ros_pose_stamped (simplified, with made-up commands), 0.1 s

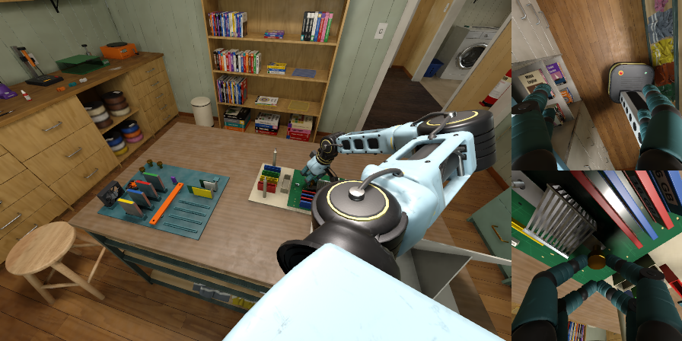R 236 -658 75, 24 -12 -96, 44 90 0, 18, tips 18 -17 131, 19 18 131, -19 6 127, -19 -6 127. L 299 357 231, 0 0 -100, 0 -100 0, 112, tips 19 66 131, 19 -66 131, -19 -66 131, -19 66 131. Base. Head -55 44. Camera 97 -67 661, 41 -59 -70, -82 -57 0
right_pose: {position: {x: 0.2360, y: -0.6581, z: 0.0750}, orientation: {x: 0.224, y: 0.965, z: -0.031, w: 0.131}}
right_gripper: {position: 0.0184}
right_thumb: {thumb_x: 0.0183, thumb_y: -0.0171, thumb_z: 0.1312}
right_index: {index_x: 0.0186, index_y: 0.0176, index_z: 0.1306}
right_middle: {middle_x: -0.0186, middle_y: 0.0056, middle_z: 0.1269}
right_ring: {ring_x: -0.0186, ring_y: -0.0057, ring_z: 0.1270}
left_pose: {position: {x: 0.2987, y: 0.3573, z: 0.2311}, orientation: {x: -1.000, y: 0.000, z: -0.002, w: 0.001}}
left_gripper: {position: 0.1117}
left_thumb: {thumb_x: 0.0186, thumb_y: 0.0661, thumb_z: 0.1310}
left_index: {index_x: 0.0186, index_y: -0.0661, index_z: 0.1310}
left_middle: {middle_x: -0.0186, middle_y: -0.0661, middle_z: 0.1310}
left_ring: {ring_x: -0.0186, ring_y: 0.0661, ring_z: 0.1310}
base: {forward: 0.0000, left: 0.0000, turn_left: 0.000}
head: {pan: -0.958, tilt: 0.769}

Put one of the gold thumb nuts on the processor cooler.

right_pose: {position: {x: 0.2309, y: -0.6640, z: 0.0735}, orientation: {x: 0.524, y: 0.840, z: -0.070, w: 0.121}}
right_gripper: {position: 0.0036}
right_thumb: {thumb_x: 0.0183, thumb_y: -0.0047, thumb_z: 0.1266}
right_index: {index_x: 0.0181, index_y: -0.0040, index_z: 0.1207}
right_middle: {middle_x: -0.0186, middle_y: -0.0035, middle_z: 0.1223}
right_ring: {ring_x: -0.0186, ring_y: 0.0035, ring_z: 0.1224}
left_pose: {position: {x: 0.2990, y: 0.3571, z: 0.2313}, orientation: {x: -1.000, y: 0.000, z: -0.001, w: 0.001}}
base: {forward: 0.0001, left: 0.0000, turn_left: 0.000}
